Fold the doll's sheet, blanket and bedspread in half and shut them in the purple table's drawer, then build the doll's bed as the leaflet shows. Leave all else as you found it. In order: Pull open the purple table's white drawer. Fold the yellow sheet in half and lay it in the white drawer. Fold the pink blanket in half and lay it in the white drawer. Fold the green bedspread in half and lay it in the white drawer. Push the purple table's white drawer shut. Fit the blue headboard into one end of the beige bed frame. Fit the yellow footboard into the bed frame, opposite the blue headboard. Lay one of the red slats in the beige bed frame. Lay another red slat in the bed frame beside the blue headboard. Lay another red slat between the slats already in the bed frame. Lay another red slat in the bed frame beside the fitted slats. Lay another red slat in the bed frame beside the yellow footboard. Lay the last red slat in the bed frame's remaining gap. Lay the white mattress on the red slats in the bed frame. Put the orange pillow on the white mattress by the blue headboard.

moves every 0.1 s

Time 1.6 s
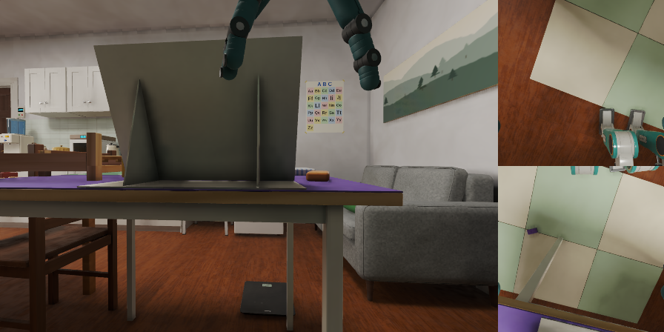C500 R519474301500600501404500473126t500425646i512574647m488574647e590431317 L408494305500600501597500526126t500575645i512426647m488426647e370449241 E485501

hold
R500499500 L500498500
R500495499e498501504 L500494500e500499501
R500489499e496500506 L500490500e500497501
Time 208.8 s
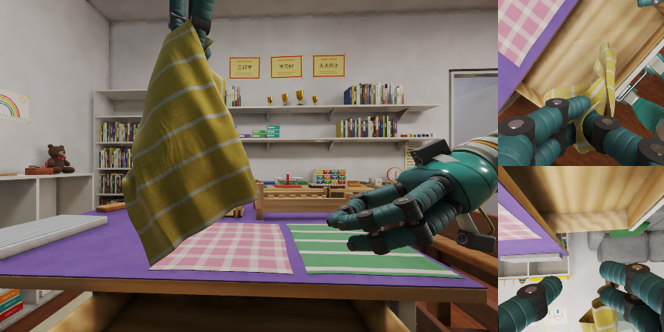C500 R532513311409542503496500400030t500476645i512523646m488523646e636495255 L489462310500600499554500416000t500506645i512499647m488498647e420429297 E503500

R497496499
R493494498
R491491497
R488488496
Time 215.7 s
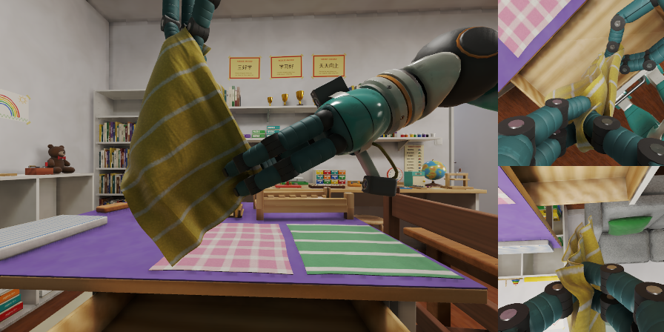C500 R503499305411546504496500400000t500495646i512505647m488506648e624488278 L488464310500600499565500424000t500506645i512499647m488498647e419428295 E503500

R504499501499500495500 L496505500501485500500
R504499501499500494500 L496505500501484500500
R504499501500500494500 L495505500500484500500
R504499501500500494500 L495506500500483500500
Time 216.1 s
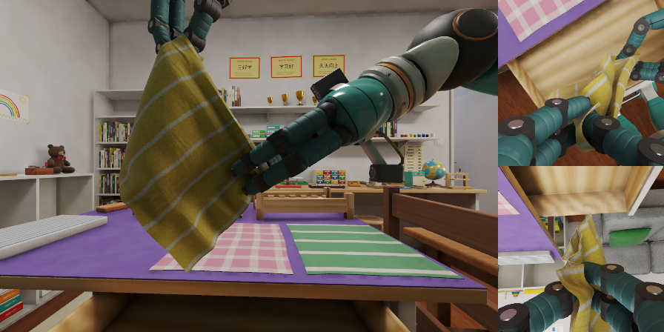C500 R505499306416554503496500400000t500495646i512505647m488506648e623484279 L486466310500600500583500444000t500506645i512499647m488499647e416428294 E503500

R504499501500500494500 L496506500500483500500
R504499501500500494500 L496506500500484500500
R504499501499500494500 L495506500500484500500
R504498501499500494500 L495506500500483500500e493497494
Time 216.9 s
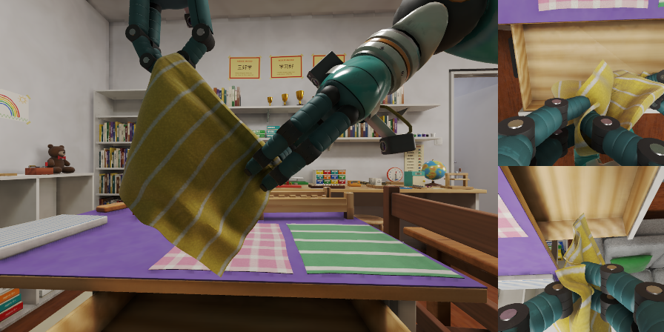C500 R509497306427569503496500400000t500496646i512505647m488506648e621477283 L482472310500600500599500490000t500505645i512499647m488499647e411427291 E503500

R504499501500500493500 L496507500501483500500
R503498501500500493500 L496507500500483500500
R503498501499500493500 L495506501500483500500
R504498500499500492500 L495507501500483500500
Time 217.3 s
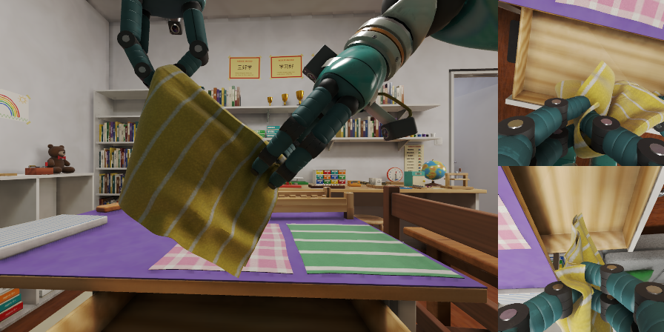C500 R511497307435576503496500400000t500496646i512505647m488506648e619473285 L480474310500600500599500515000t500505645i512499647m488500647e409428290 E503500

R505499500500500492500 L496507500500483500500
R504499500500500492500 L496507500500484500500e496498496
R504498500499499492500 L496507500500484500500
R503498500499499491500 L496508500500483500500
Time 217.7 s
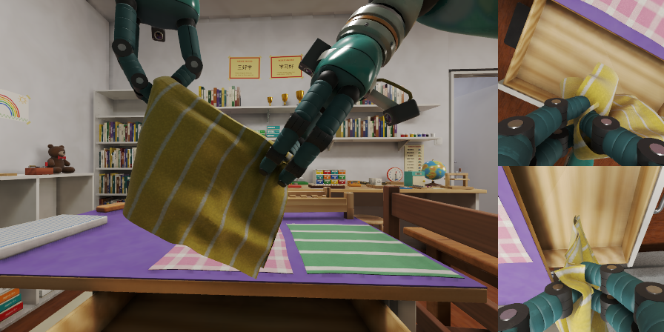C500 R513497307445583502496500400000t500496646i512505647m488506648e616469288 L479478310500600500592500538000t500505645i512499647m488500647e407428289 E503500

R504498501500500491500 L496508500500483500500
R504498501500500491500e492488506 L496508500500483500500
R504498501500500492500e492487505 L497507500500484500500
R503498500500500491500 L497507500500484500500
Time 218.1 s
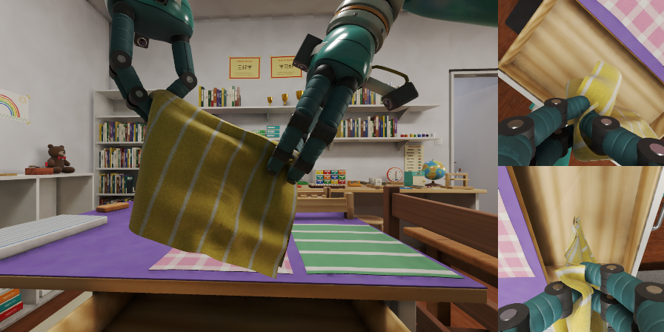C500 R515496307455590502496500400000t500496646i512505646m488506648e612464291 L477481310500600500580500560000t500505645i512499647m488500647e406428288 E503500

R503498500499500491500 L496508500500483500500
R503497501499500491500 L496508500500483500500
R503498501500500492500 L497508500500483500500
R503498500500500492500 L497508500500484500500
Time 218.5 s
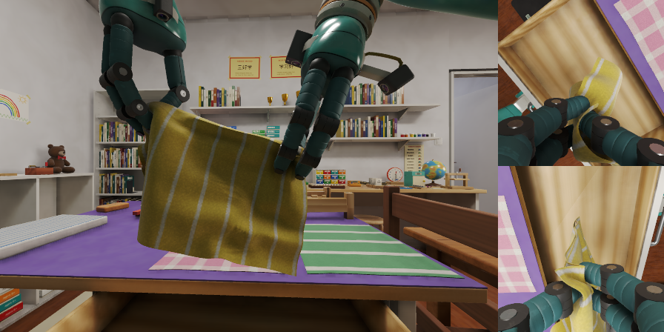C500 R517495308467594501496500400000t500496646i512505646m488506648e607460293 L476484310500600500563500578000t500505645i512499647m488500647e404429288 E503500

R502498500500500491500 L497508500500484500500e499498497
R502497501500500491500 L498508501500483500500
R502497501499500491500 L498508500500483500500
R502497501499500492500 L498508500500483500500
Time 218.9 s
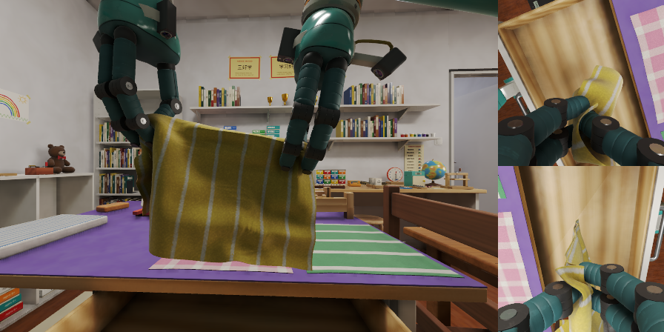C500 R518494308480598501496500400000t500496646i512505646m488506648e602457296 L475488310500600500542500591000t500505645i512498647m488500647e404428287 E503500

R502498501500500492500 L497508500500483500500
R502498501500500491500 L498508500500484500500
R502497501500500491500 L498507500500485500500
R501498501500500492500 L498507500500486500500
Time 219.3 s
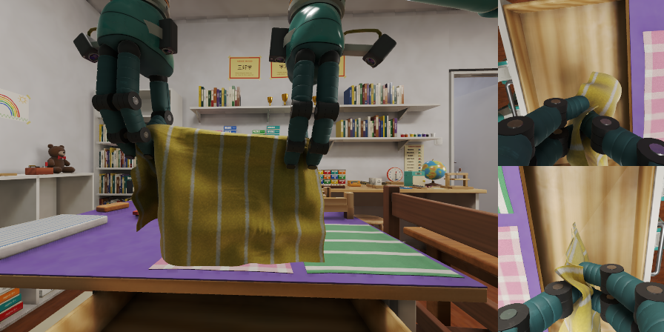C500 R519493308492600501496500400000t500496646i512505646m488506648e596453298 L474491310500600500519500598000t500505645i512498647m488500647e403429287 E503500

R501499501500500494500 L499506500500488500500
R501499501500500495500 L499505500500490501500
R501499500500500496500 L499504500500492501500
R500499500 L500502500500495500500
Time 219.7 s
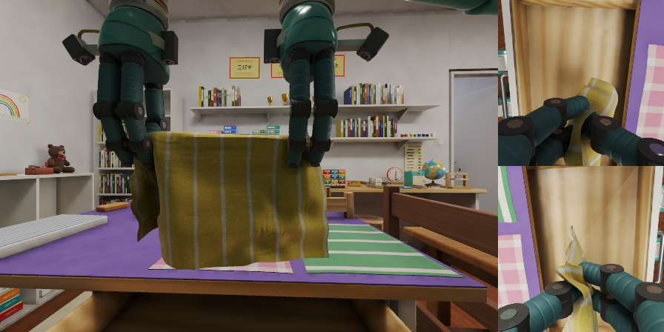C500 R520492309499600501496500400000t500496646i512505646m488506648e593452299 L473493310500600500506500600000t500505645i512498647m488500647e403429287 E503500

R500499500500500498500 L500501500500497500500
hold
hold
hold
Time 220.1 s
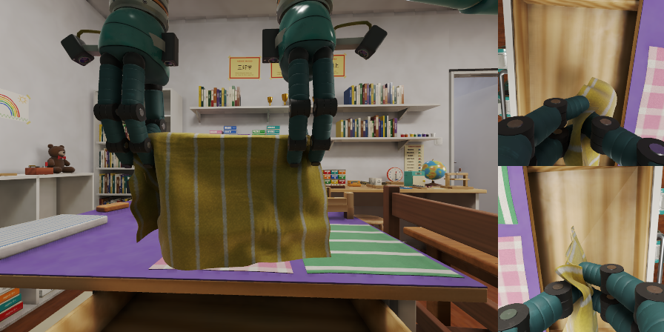C500 R520492309500600501496501400000t500496646i512505646m488506648e592451300 L473493310500600500504500600000t500505645i512498647m488500647e403429287 E503500

hold
E500501
E500515
E500542
E500573
E500594
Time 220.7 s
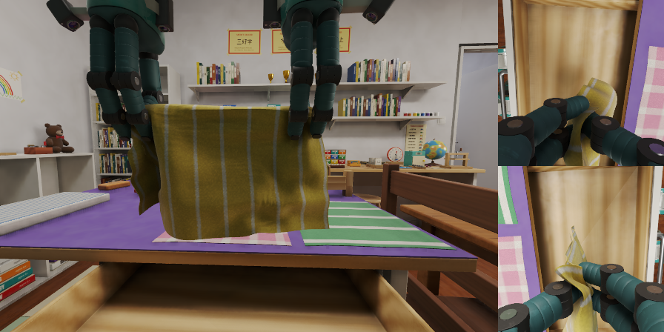C508 R520489308500600501497501400000t500496646i512505646m488506648e592448300 L473490310500600500504500600000t500505645i512498647m488500647e403426286 E503508

E500595
E500573
hold
hold
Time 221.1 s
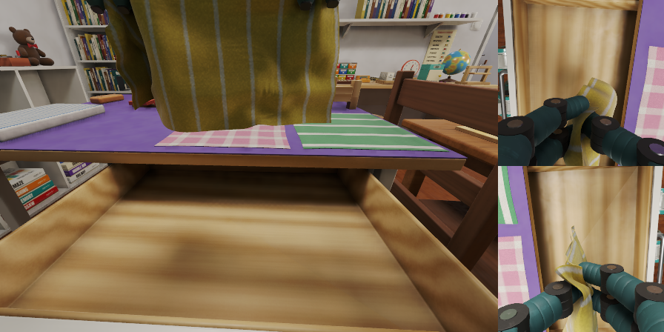C527 R520482309500600501497501400000t500496646i512505646m488506648e591441301 L473483311500600500504500600000t500505645i512498647m488500647e403419287 E503527

hold
hold
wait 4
R501500500 L499500500
R503500500499500500500 L497500500e498497497
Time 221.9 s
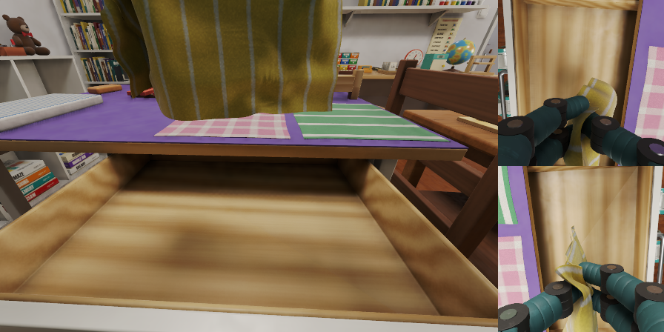C528 R520482310500600501497501400000t500496646i512505646m488506648e592441301 L473483311500600500504500600000t500505645i512498647m488500647e403419287 E503529

R504500500 L496500500
R504500500 L496500500501499499500
R499501500 L500501500500499500500
hold
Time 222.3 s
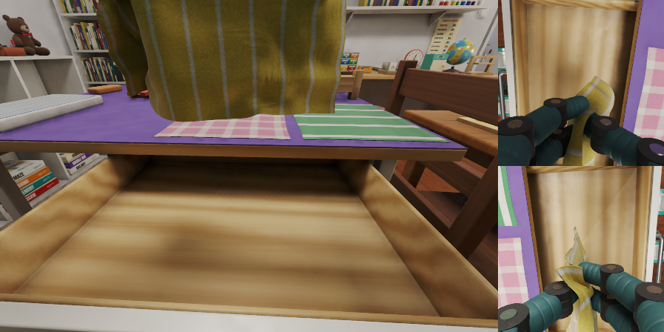C528 R520482310500600500497500400000t500496646i512505646m488506648e592441301 L472483311500600500503500600000t500505645i512498647m488500647e402419286 E503529

hold
L500500500
hold
hold
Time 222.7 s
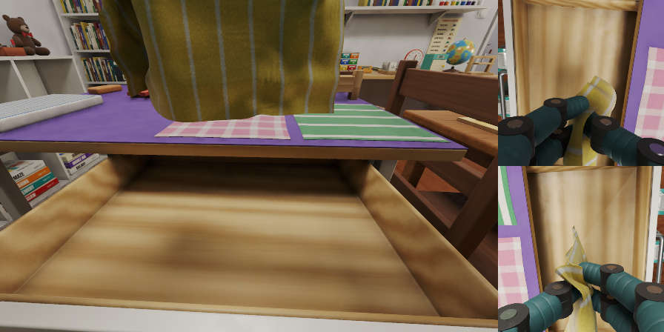C528 R520482310500600500497500400000t500496646i512505646m488506648e592441301 L473483311500600500503500600000t500505645i512498647m488500647e402418286 E503529

hold
hold
hold
hold
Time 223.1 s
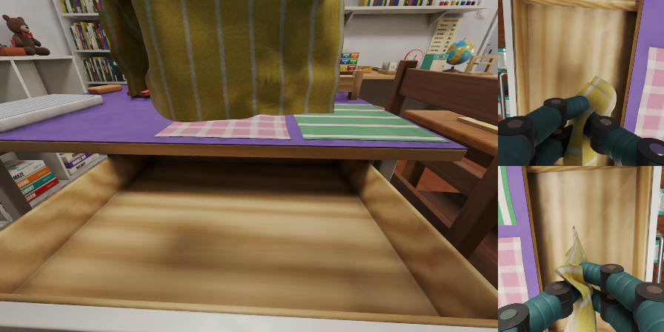C528 R520482310500600500497500400000t500496646i512505646m488506648e592441301 L473483311500600500503500600000t500505645i512498647m488500647e402418286 E503529

hold
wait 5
L500501500500500501500
R500502500500500501500 L500502500501500503500
R501504500500500502500 L500503501501500506500
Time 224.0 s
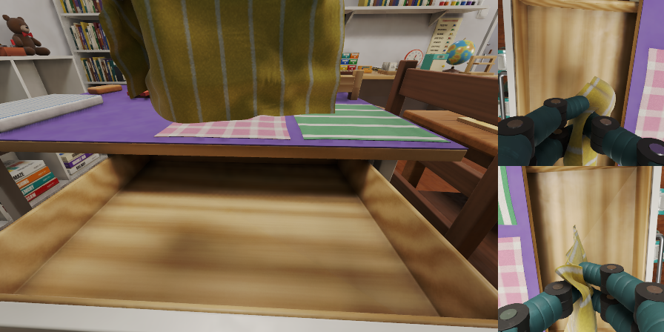C528 R520483310499600500497500400000t500496646i512505646m488506648e592442301 L473484311498600500503500600000t500505645i512498647m488500647e403418287 E503529

R501505500500501502500 L501505500500500508500
R501505500500501502500 L501506500500499508500
R500506500501500502500 L501506500501500508500
R500506500501500502500 L501505500501500509500
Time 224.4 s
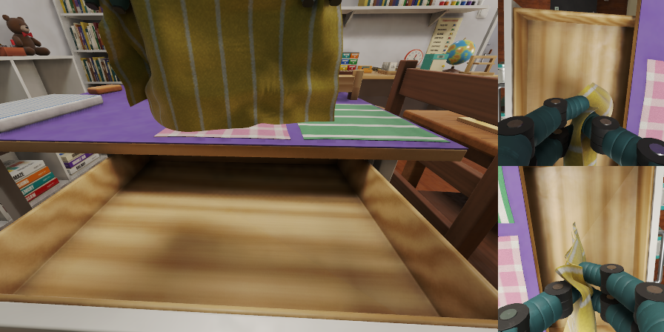C528 R520485310496600500496500400000t500496646i512505646m488506648e594443300 L473486311486599501503500600000t500505645i512498647m488500647e409417290 E503529

R501506500500500502500 L501506500500500509500
R501506500500500502500 L501506500500500509500
R500506500500500503500 L501506500501500509500
R500505500 L501506500501500509500
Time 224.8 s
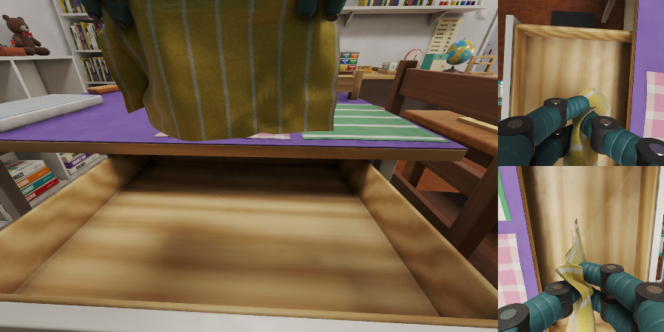C528 R520487310493600500496500400000t500496646i512505646m488506648e596446300 L473489311473596501504500600000t500505645i512498647m488500647e417416294 E503529

R501505500500500502500 L501506500500500509500
R501505500500500502500 L501505500500500508500
R500504500500500502500 L501504500501500507500
R500503500 L500503500
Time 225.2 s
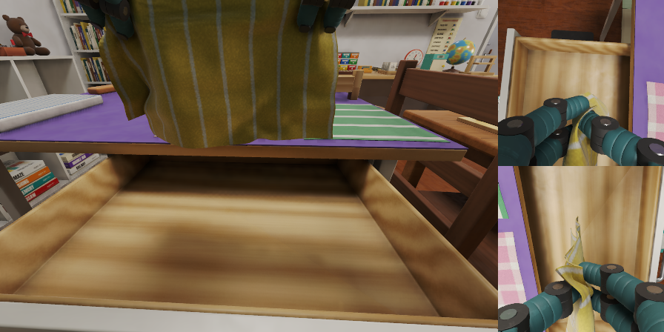C528 R520489310490599500496500400000t500496646i512505646m488506648e598447299 L473491311462593502504500600000t500504645i512498647m488500647e424416297 E503529

hold
hold
hold
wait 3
L500501501
